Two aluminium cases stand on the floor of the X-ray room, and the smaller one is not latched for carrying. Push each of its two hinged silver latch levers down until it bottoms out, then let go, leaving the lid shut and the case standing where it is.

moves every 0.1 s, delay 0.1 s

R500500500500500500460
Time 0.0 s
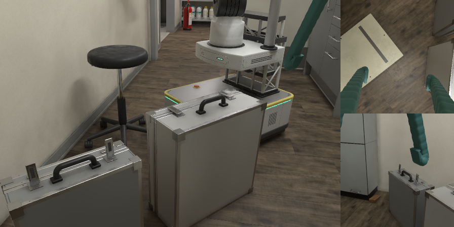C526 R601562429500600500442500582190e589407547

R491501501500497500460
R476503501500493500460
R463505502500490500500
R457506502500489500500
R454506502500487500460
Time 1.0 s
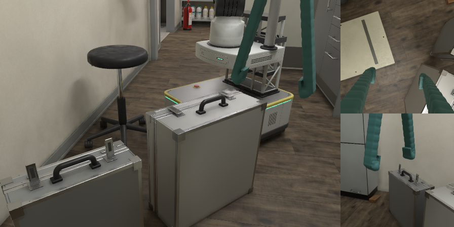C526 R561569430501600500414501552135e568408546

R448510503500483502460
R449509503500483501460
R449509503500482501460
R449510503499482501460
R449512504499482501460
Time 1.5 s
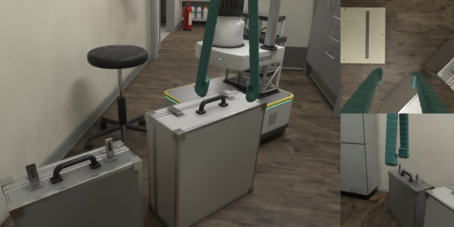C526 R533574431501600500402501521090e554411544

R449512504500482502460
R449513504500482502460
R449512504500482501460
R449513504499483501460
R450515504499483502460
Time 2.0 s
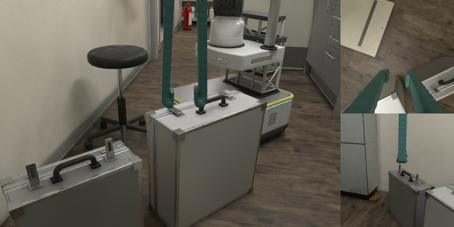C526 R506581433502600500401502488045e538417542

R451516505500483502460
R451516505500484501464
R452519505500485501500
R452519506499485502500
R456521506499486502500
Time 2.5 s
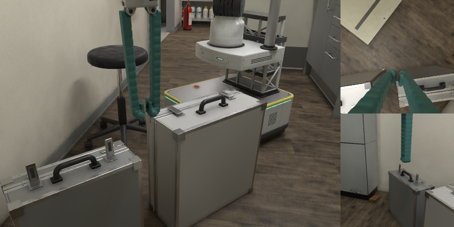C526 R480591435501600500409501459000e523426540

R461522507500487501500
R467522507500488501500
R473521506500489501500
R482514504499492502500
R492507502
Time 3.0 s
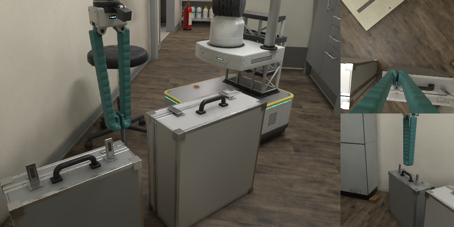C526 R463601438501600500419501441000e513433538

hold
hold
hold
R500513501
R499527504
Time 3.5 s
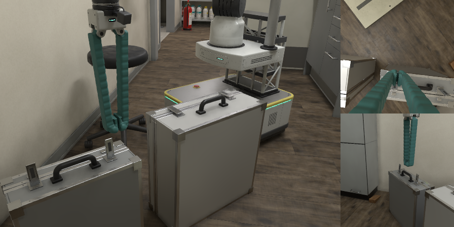C526 R463603438500600500419500441000e513433538

R497535507
R495532510
R491531513
R488529517
R485519521
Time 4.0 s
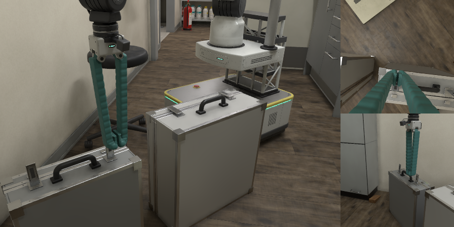C526 R459621444500600500419500441000e508439536

R483509524500500500500
R482505525
R483507526
R484510523
R485513521
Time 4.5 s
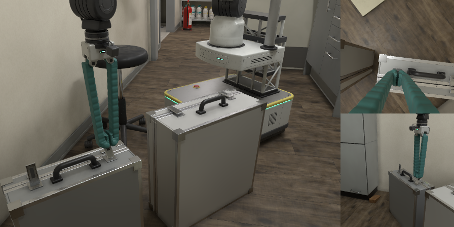C526 R450626457500600499419500441000e501437541

R488517517
R491519513
R494519508
R497518503
R500516500
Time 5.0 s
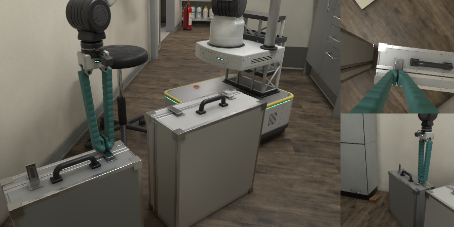C526 R446634462500600500419500441000e497441541

R500519500
R500502500
hold
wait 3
R498480496499500500500
R495460489
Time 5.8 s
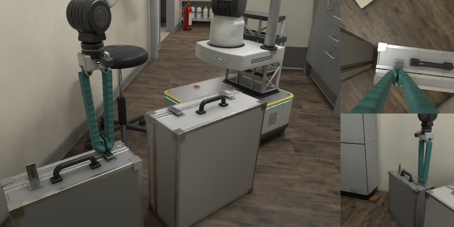C526 R446634462500600500419500441000e497439542

R488455475498500501500
R482470463498500501500
R477482455497500501500
R475489451496500501500
R477496448495500502500
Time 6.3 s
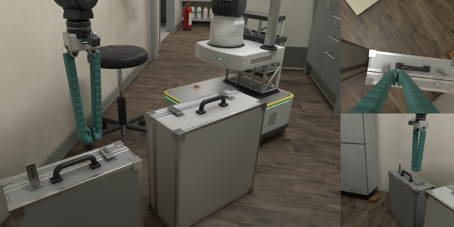C526 R437617445499600496419497441000e496443539

R480499447494500502500
R479501447494500502500
R475502449494500503500
R470506455494499503500
R466508462494499503500
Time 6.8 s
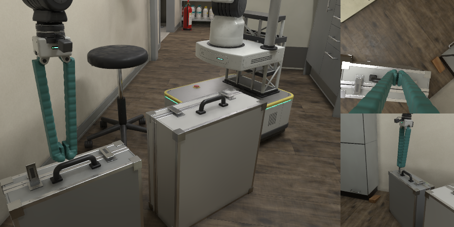C526 R427616420497599490420492441000e493460531

R463512474494500502500
R464513487495500502500
R469511505496500502500
R477508518
R480504525
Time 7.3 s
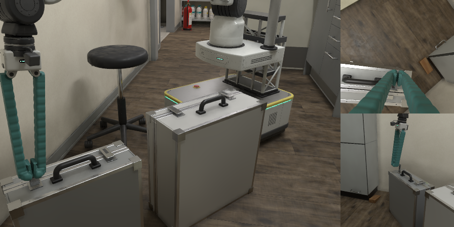C526 R409622411495599484420486441000e483476529

R482507525
R484511523
R486513521
R488517517500500500500
R491520513
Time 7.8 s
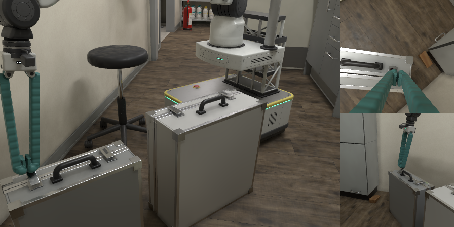C526 R400628423494598482420485441000e477472535

R495520508
R498519503
R500517500
R500521500
R500522500
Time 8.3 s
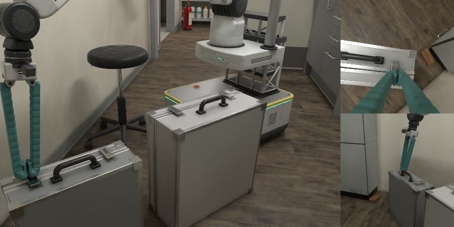C526 R398634425494598483420485441000e475475535

R500524500
R500525500
hold
hold
R500504500498500500540
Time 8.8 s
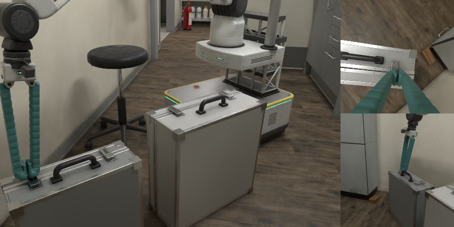C526 R398634425494599484420486441000e475477534

R500484500498500500540
R501463502498500500540
R503448503498500501540
R506450508499500500540
R509455512500500500540
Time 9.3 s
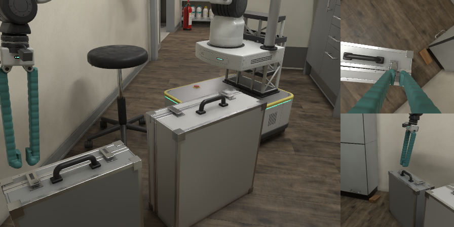C526 R398619427493598482420484442022e479462540

R511458515501500500540
R513460516501500499540
R514466518501500499540
R515469519501500499540
R516472519501500499540
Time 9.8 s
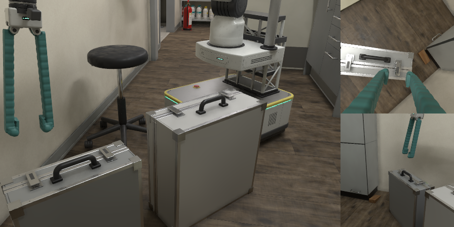C526 R405598435493598482420484442067e486442549

R515476519501500499540
R515479519501499499540
R514481518501499499540
R513483517501500499540
R513485516501500499540
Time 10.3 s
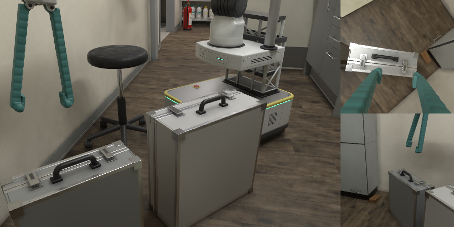C526 R413586445493598481421484442112e492427557

R512488515501500500540
R510490513501500500540
R506494508501500499540
R502498503501500499540
R500500500501500499538
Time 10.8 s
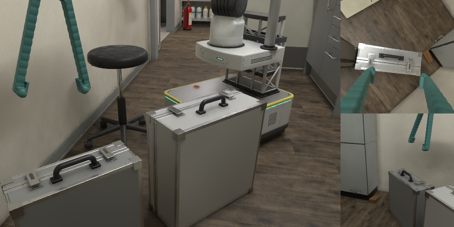C526 R417581451493598482420484442157e495421561

hold
R500500500500500500500
hold
hold
hold
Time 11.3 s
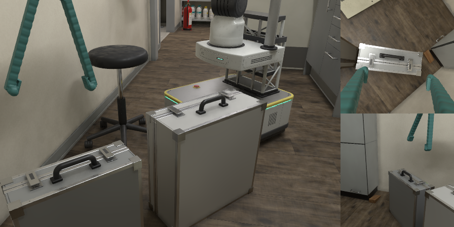C526 R417581451494598482420484442190e495421561

hold
hold
hold
hold
hold
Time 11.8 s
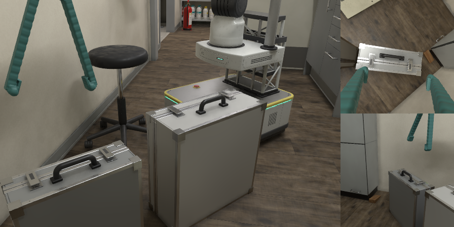C526 R417581451494598482420484442190e495421561

hold
hold
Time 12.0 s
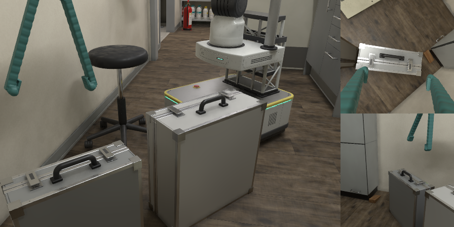C526 R417581451494598482420484442190e495421561

hold
hold
hold
hold
hold
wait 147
done
